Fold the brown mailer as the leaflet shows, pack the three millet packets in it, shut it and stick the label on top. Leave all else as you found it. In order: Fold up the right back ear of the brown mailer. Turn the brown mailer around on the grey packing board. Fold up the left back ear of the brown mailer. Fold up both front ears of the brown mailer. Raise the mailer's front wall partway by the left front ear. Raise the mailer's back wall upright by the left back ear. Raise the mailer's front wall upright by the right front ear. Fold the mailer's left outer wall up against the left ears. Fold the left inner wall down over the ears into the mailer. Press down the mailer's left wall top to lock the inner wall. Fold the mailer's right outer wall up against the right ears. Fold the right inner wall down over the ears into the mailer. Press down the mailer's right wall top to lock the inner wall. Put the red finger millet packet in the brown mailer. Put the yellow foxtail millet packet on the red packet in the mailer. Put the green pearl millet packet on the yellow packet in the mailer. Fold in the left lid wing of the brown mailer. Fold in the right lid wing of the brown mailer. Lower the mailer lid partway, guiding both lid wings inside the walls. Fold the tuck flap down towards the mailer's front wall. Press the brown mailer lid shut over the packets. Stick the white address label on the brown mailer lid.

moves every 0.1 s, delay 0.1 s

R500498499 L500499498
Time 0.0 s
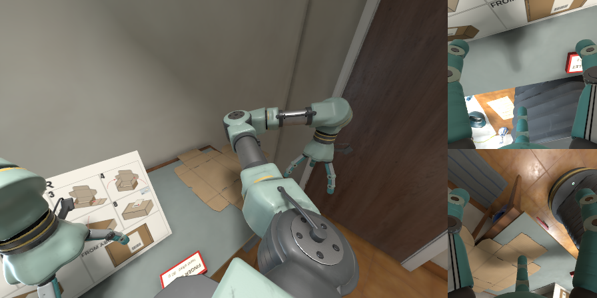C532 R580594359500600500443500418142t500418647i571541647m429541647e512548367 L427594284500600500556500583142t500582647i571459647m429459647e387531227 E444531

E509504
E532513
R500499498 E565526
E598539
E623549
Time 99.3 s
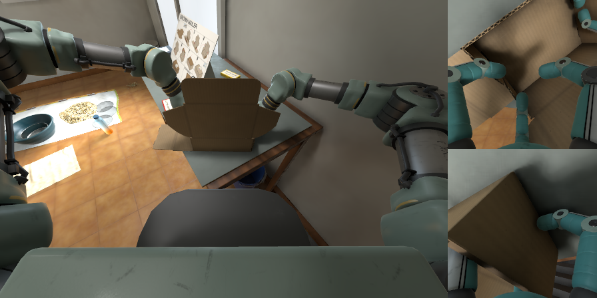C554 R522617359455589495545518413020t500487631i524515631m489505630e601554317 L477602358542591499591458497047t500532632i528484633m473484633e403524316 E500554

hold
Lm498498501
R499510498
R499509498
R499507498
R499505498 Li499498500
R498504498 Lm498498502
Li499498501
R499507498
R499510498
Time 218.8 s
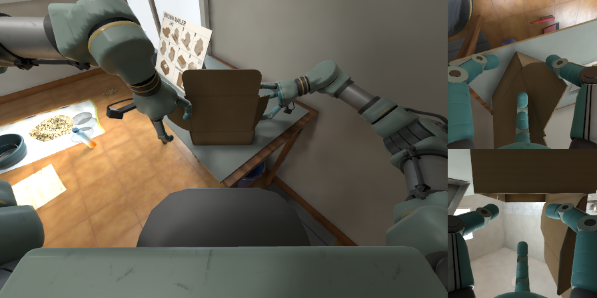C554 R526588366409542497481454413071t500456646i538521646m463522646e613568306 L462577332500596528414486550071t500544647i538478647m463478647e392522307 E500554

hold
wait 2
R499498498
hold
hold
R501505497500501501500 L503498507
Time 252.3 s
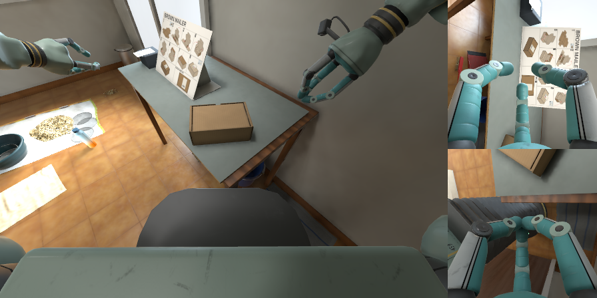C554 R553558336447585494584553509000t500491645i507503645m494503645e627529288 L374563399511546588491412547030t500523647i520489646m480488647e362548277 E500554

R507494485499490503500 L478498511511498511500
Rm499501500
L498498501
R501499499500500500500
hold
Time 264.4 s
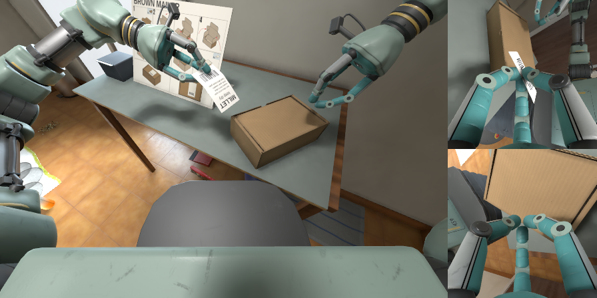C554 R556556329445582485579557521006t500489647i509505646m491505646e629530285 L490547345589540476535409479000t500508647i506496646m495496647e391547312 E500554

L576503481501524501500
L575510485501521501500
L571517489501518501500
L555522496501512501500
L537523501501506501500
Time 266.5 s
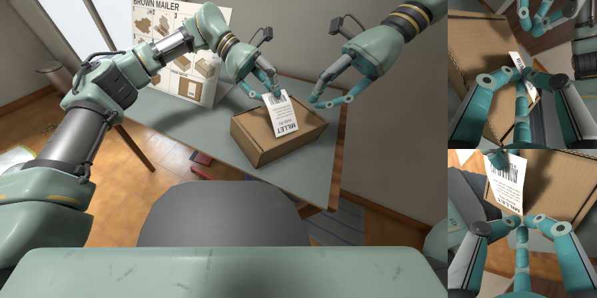C554 R555556329445582485579557521006t500489647i509505646m491505646e629530285 L531558338571544445527411464000t500508647i506496646m495496647e435547329 E500554

L495524506509500503500
L495523505509500503500
L497518503507500503500
L498510501
hold
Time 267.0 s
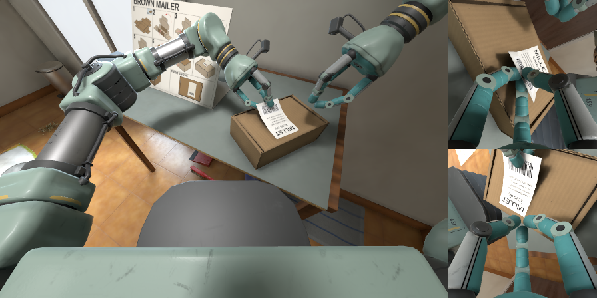C554 R555556329445582485579557521006t500489647i509505646m491505646e629530285 L530568341569553450531417454000t500508647i506496646m495496647e433548329 E500554

hold
hold
hold
R492503495
R483509491
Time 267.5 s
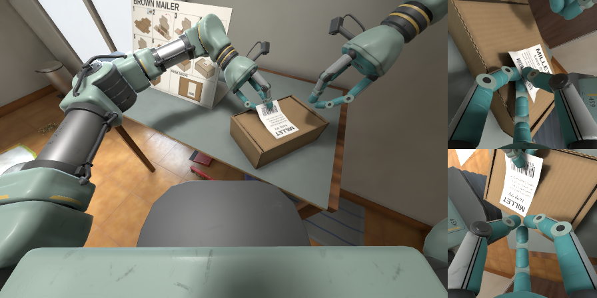C554 R555556329445582485579557521006t500489647i509505646m491505646e629530285 L530568341568554450531417454000t500508647i506496646m495496647e433548329 E500554

R473515487
R467519485
R465523483
R467526484
R476525488 L499499499
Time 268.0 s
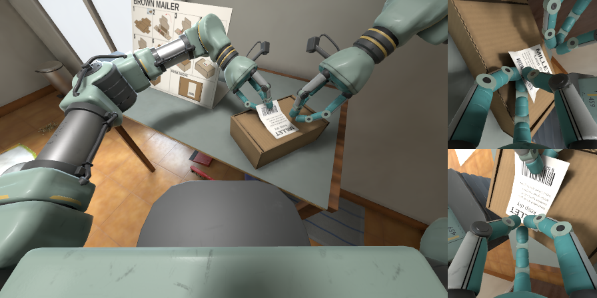C554 R544564324445582485579557521006t500489647i509505646m491505646e628532288 L530568341568554450531417454000t500508647i506496646m495496647e433548329 E500554

R486521493
R494516496
R498511498 Lt500492496i492505495m509506494
Lt500497499i497502499m503502499
R499505499500499500500 Lt500501500i501500500m499500500
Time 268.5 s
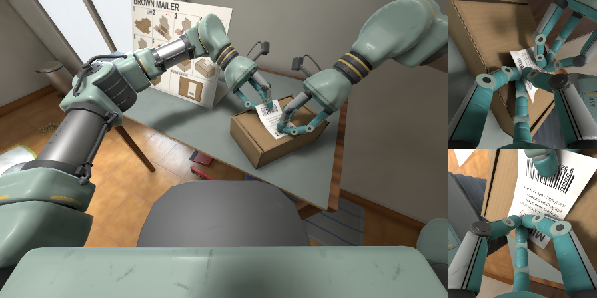C554 R539571322444582486579557521003t500489647i509502645m492502645e627536290 L530568341568554450531417454000t500508647i507496646m495495647e434548329 E500554

Ri501505502m498505503 Lt500502500i502499500m498499500
Lt500503499i503498499m497499499
Ri501507503m498507504 Lt500504500i503498500m496498500
Ri502508503m497508504 Lt500509500i507496500m488495500
Rm497509504 Lt500507500m487494500
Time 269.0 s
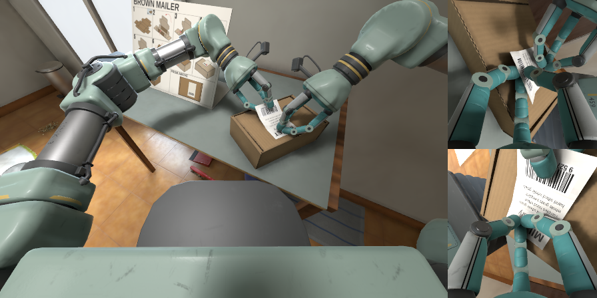C554 R539571322444582485579558522003t500489647i509501645m492501645e627536290 L530569341568554450531417454006t500512647i510494646m493494646e434549329 E500554

Ri502509503m496510504 Lm486495500
Ri502510503 Lm488496500
Ri502511504m495511505 L498499500t500501499m491498501
Ri502512504m494512505 L495498507i501500500
L490497516t500495500i497502500m497500502
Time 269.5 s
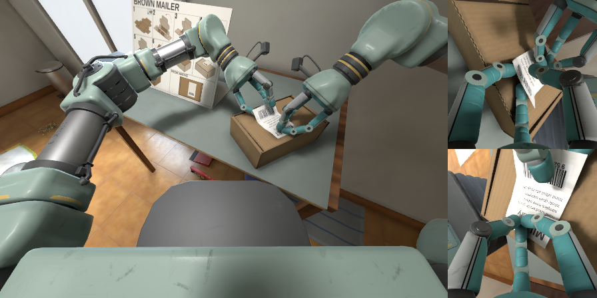C554 R539571322444582485579558522002t500489647i509502646m493502645e627536290 L530569341568554450531417454024t500519647i516491647m481488646e434549329 E500554

Ri503513504m494513505 L484493526500498500500t500496500i496503500m507506501
Ri503514504m493514505 L480489531500495502500t500495500m512506499e504483500
L483484521498485507500t500495500i495503500m517506497e487478497
R499505498i502515503m490513505 L493481503496475512500e474474494
Ri502515503 L505485481495470516500t500498499i496502498m505502497e468473491
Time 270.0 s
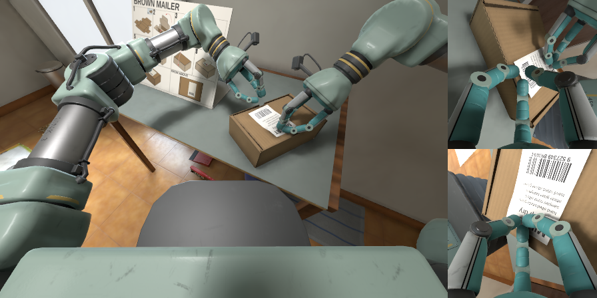C554 R539571322444582486579558522003t500489647i509503646m493504645e628536290 L525565351571556456540418459010t500512647i511494647m488493647e434544329 E500554

Rm490513506 L512490469497471517500t500499500i499501500m501501500e478466491
Ri502515503m489513506 L516502464499479515500i499500500m501500500
L517513465501488512500i500500501m500500501
Ri502515503m488512506 L514520473501495508500
L509520482
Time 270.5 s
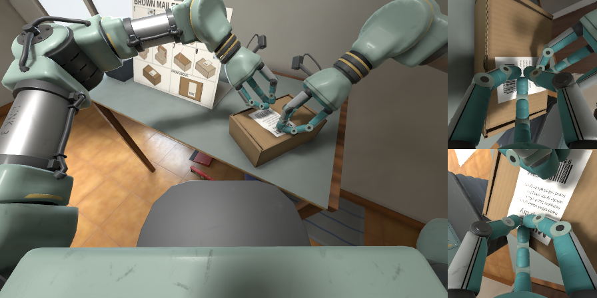C554 R539570323444582486579558522004t500489647i509504646m493506645e628536290 L530566339567571478567429478005t500510647i509495647m491495647e425532326 E500554

Ri503516503m487512507 L505516490
L502512494
Rm486513507 L500507500
L497505505500500502500
Rm485512507 L495504509501500503500i500497500
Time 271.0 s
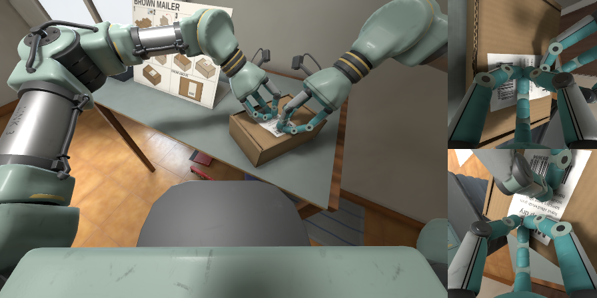C554 R539570323444582486579558522005t500489647i509506646m493506646e628536290 L532571336566572479568431478003t500510647i508498646m492498646e427533327 E500554

L494503512501500505500i501496501m500495502
Rm484512507 L493503513501500505500i502495502
Ri504515504 L494503512501500505500i503494502m499494502
Rm483513507 Li503493503m499493502
L497504505m499492502
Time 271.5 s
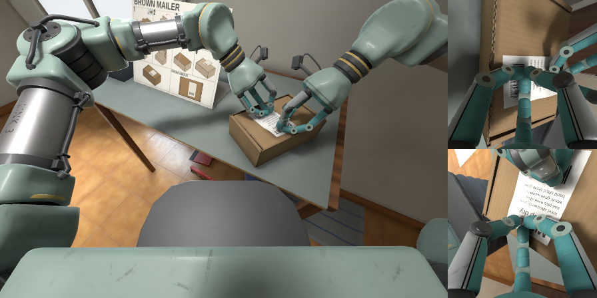C554 R539570323444582486579558522004t500489647i509505646m493505646e627536290 L530572341562576480572435477002t500511647i507498645m491499646e428531327 E500554

R499506500i505515504m482513507 L498505503i504492503m499491502
R497506504 Li504492504m499490503
R495506509m482512508 Li505491504m499489503
R493507512m483512507
R492508514i507512505 Li506490505m499488503
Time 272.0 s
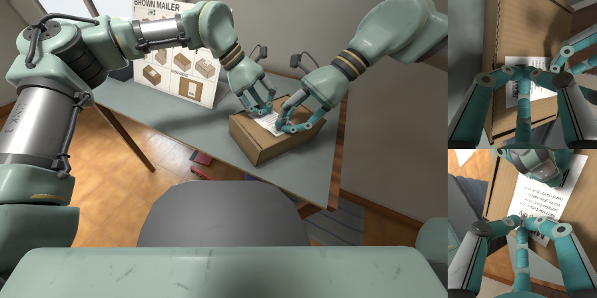C554 R538570325444582486579558522008t500489647i506509646m487505648e626536292 L529572342562576480572435476002t500511647i507497645m491499646e428531327 E500554

R491508514i508512505m489513505 Lm499487503
R492509511i510511506m492513505 Li507490505
R494509507i512510506m497514504 Li507489505m499486503
Ri514509506m500514503
Ri515508507m502515503 Li508489505m499485503
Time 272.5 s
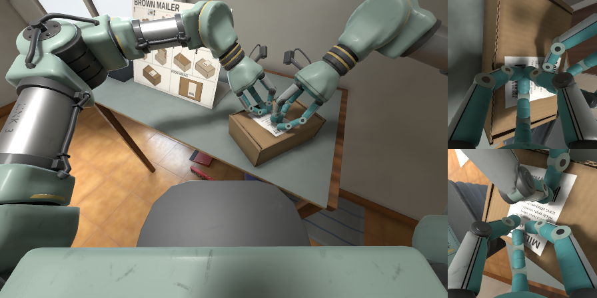C554 R536570329444582484579558521013t500489647i503511645m479503650e623535296 L529571342562576480572435476002t500511647i507497645m492497646e428531327 E500554

Ri516508507m504515502 Li508488505
Ri517507507m506515502 Li509488505m498485503
R497505502t500495500i522510506m502518500 L498503502t500506500i514485505m492482503
R496492501t500487500i531515504m494523499 L497491505500500500500t500514500i524480503m483477502
R498478503t500496500i525510505m500517500 L493475506499500498500t500505500i518483504m489481503
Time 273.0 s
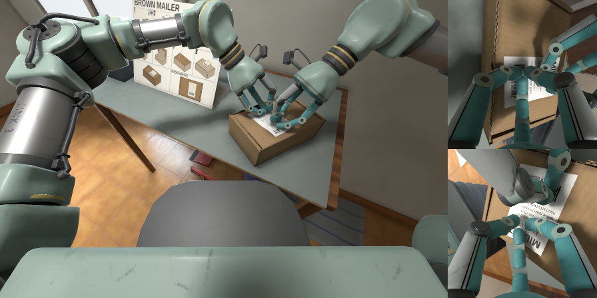C554 R536570329444582484579558521014t500486647i509510646m483505649e623535297 L529571342562576480572435476008t500514647i509494646m491494645e428531327 E500554

R508462507t500492500i527511501m492519499e497480497 L485460501499500496500t500508500i521482502m482481502
R521452510t500487500i517506498m488509498e498476494 L475449492498500494500t500513500i516491499m480486499
R534451515t500478500i508503497m483502498e500476491 L464449478t500522500i513498498m482498499
R542456519t500479499i503502497m484499499 L456455469t500521500i509501498m487503499
R547461524i500501498m490498499 L451462465i504502499m493505500
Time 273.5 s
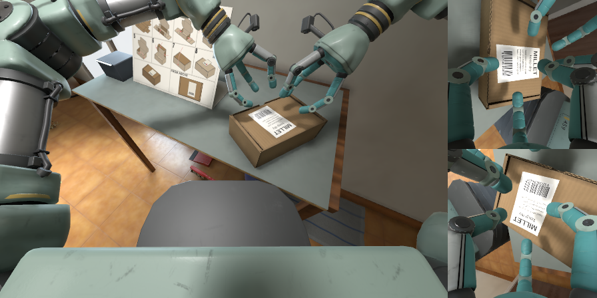C554 R544554333444582485579557521065t500464647i540522648m468524647e622528293 L521554339566572479569431478066t500536647i537476648m465473647e421525323 E500554

R547466524i500500499m495499500 L452467466
R539472520 L460473472
R527480514 L471480478m500501500
R515488507 L484489487
L493495494
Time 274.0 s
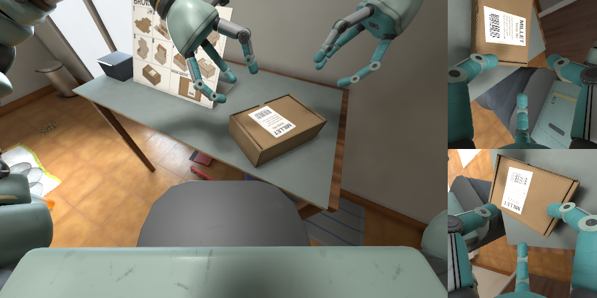C554 R561542342444582485579558521075t500455646i540522646m461523647e621521292 L504542327566572479569431478074t500545647i539478647m461477647e403519314 E500554

R501498500 L498498498
hold
hold
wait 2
R498499499
R497499499
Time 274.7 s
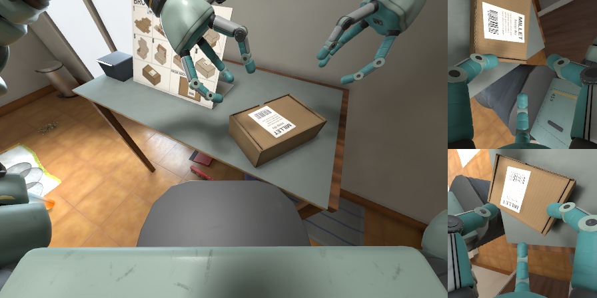C554 R562541342444582485579557522075t500455646i540522646m461523647e621520292 L503541326566572479569431478074t500545647i539478647m461477647e402519313 E500554

L500500499
hold
hold
hold
R493503495500498500500t500505500i496498500m504497500
R487509491500496500500t500512500i489494500m510494500
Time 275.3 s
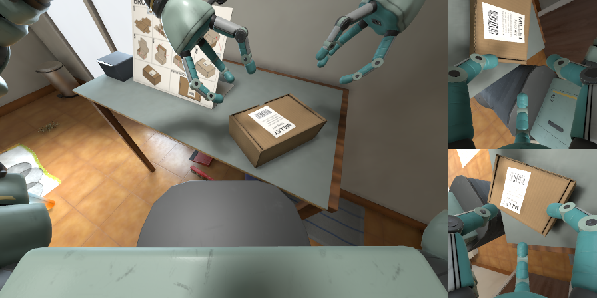C554 R561541342444582485579557522075t500455646i540522646m461523647e621520292 L503542326566572479569431478074t500545647i539478647m461477647e402519313 E500554

R480515487500493500500m510494500
R476519484500491500500t500511500i489494500m511494500
R473522482500490500500t500511500i489494500m511494500
R472523481500490500500t500506501i495498500m505497500
R472523481500490500500t500506498i492496497m509495497
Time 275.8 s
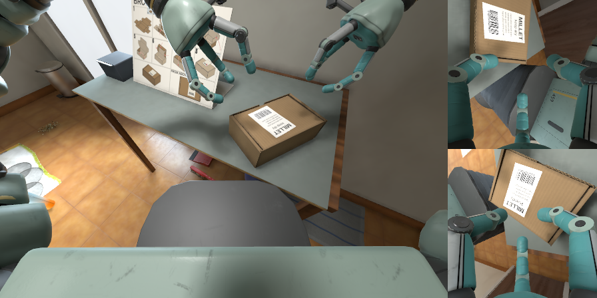C554 R553548337446582479576557529044t500470646i526515647m474515647e621524294 L503542326566572479569431478074t500545647i539478647m461477647e402519313 E500554

R472522481500490500500t500502500i497498500m503498500
R473523482500490500500t500505498i494496498m507496497
R473524482500490500500t500512496i486492494m514492493
R475526483500491500500t500499500i500500501m501500500
R478527485500492500500t500504499i494496498m506496498
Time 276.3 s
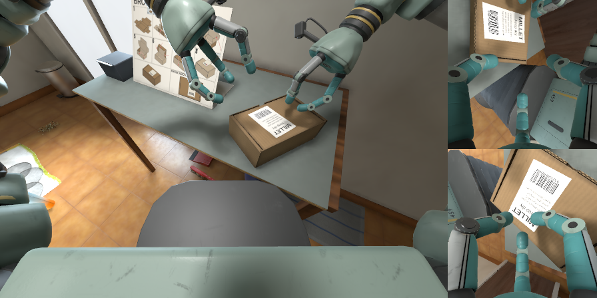C554 R542559330450582472571557540022t500479644i516509644m484509644e619528298 L503542326566572479569431478074t500545647i539478647m461477647e402519313 E500554

R485525490t500494503i506503504m493504504e495509508
R492521494500497500500t500502500i497499499m501499500
R498516497t500497502i506504502m494504503
R500512498
R500507499
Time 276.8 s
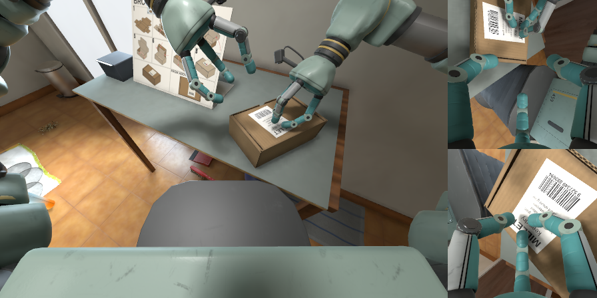C554 R536569326453582468568557546021t500479645i515509645m485509645e618532301 L503542326566572479569431478074t500545647i539478647m461477647e402519313 E500554

Rm496503502
Ri503503502 L499499499
R499501499m495505503
R498496500i504504503m494506503
R497490501m494506504
R493490507i504504503m493506503
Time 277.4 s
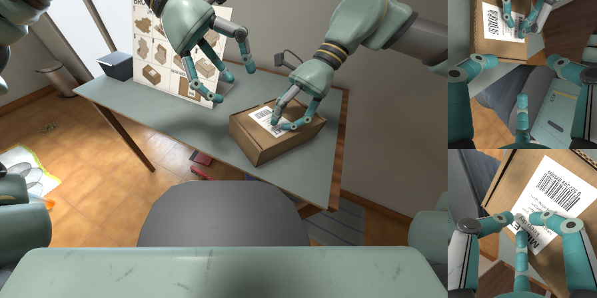C554 R536570326453582468568557546025t500477646i518509645m483509645e618533301 L503541326566572479569431478074t500545647i539478647m461477647e402519313 E500554

R491494511i502502501m495504502
R491503510i499499499m501499499
R494510506m503498499
R497510502
Rm502500500
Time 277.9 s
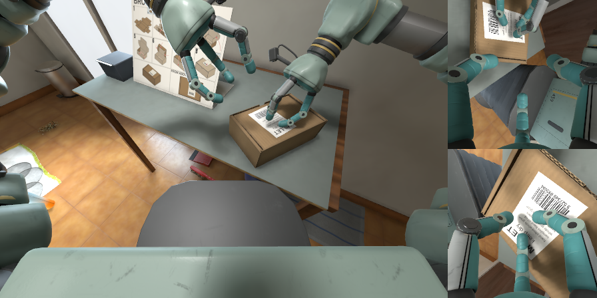C554 R534569329453582468568557546031t500477646i520512647m479511647e615532304 L503541326566572479569431478074t500545647i539478647m461477647e402519313 E500554

hold
Rm501504501
Ri500503501m501505501
Rm501506501
Ri501504502m500507502
Ri501505502m500508502
Rm500509502
Ri501506502m500510502
R499495499t500491500i509510502m492515502
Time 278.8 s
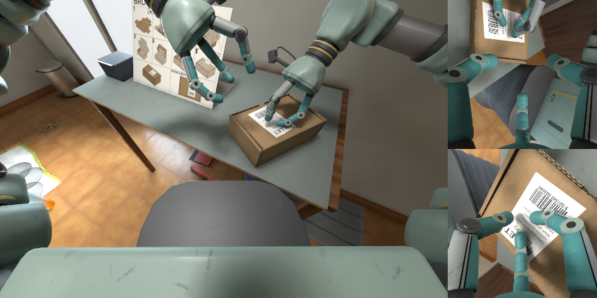C554 R533570330453582468568557546027t500477646i519510646m480508646e614533304 L503541326566572479569431478074t500545647i539478647m461477647e402519313 E500554

R498481498t500489500i514513501m488518501
R505466502t500493500i512511501m489515501
R518453506t500490500i512507500m484512500
R533449512t500487500i510503499m488502499
R545452517m492498499
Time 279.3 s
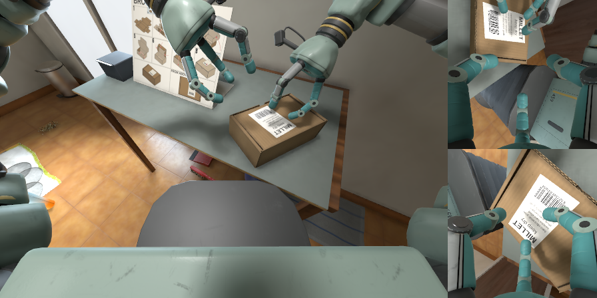C554 R537559331453582468568557546063t500464647i533522647m466526647e614528303 L503541326566572479569431478074t500545647i539478647m461477647e402519312 E500554

R552457521
R555460523i501500500m499498500
R550464521500500500500
R540471516
R526480510
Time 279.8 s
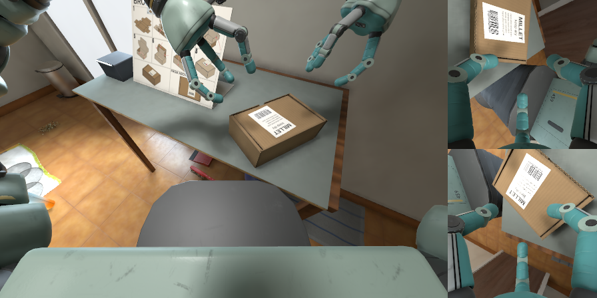C554 R558542341452582468568558545074t500455647i539523647m461523646e613517298 L503541326566572479569431478074t500545647i539478647m461477647e402519313 E500554

R513489505
hold
hold
hold
hold
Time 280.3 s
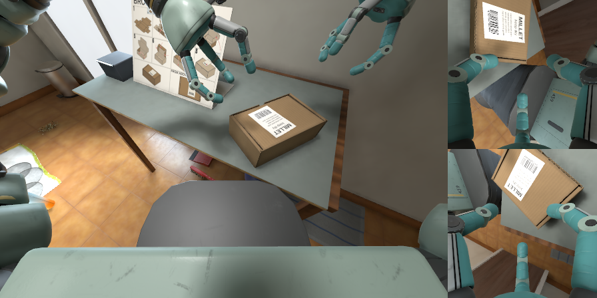C554 R564538343452582468568558546074t500455647i539523647m461523646e611513298 L503541326566572479569431478074t500545647i539478647m461477647e402519313 E500554

hold
hold
hold
hold
hold
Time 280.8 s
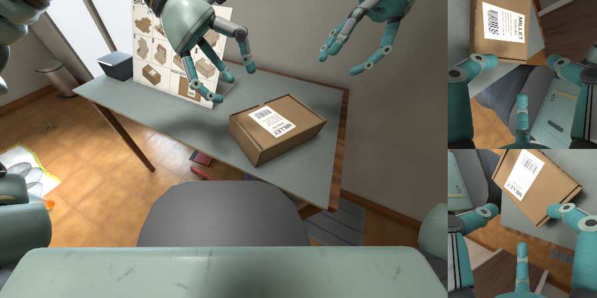C554 R564538343452582468568557546074t500455647i539523647m461523646e611513298 L503541326566572479569431478074t500545647i539478647m461477647e402519313 E500554

hold
hold
hold
hold
hold
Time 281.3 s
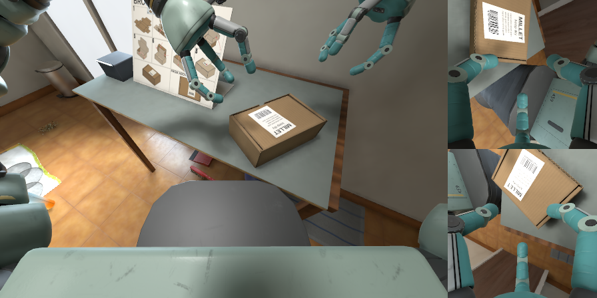C554 R564538343452582468568557546074t500455647i539523647m461523646e611513298 L503541326566572479569431478074t500545647i539478647m461477647e402519313 E500554

done
